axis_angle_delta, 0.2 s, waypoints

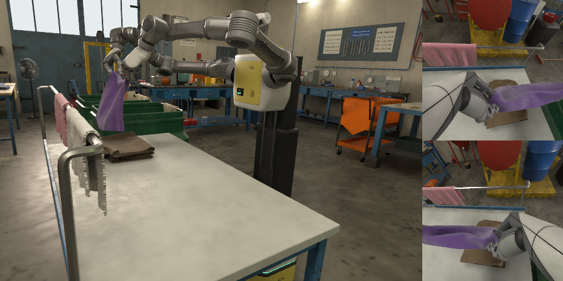R 712 -278 1170, -33 60 -73, 89 -7 -46, 0, tips 19 53 131, 20 63 136, 4 57 134, -11 55 131. L 702 -42 1171, -28 -61 -74, -88 -15 46, 0, tips 18 -47 133, 25 -61 135, 5 -55 135, -11 -53 131. Base. Camera 1036 1162 1236, -50 -83 -26, -86 50 4

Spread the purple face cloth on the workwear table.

right position: -0.4 0.5 0.4; rotation: -0.61 -0.79 0.07 0.5; thumb: 0.3 2.6 -1.4; index: 0.1 -2.3 -1.0; middle: 0.1 -0.8 -0.4
left position: -0.4 0.5 0.3; rotation: -0.90 -0.44 -0.01 0.3; thumb: 0.4 -3.1 -1.8; index: -0.3 1.8 -0.8; middle: 0.1 1.1 -0.6
base: 0.0 4.8 0.6
